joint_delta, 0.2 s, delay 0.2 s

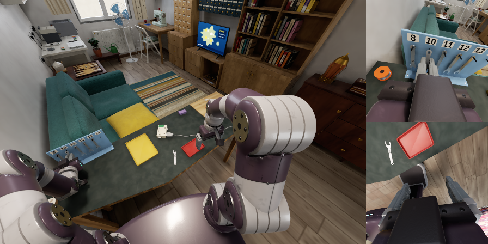R joints 17 -12 28 116 0 48 -17, 316 -266 183, 0 0 -100, 0 -100 0, 94. L joints 30 22 47 100 -14 -62 2, 526 402 103, 91 28 -31, 29 -96 0, 9. Torso joints 601. Base. Camera 17 -27 717, 65 -24 -73, -34 -94 0

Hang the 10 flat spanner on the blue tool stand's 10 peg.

L495514492482504512502491 B500500500
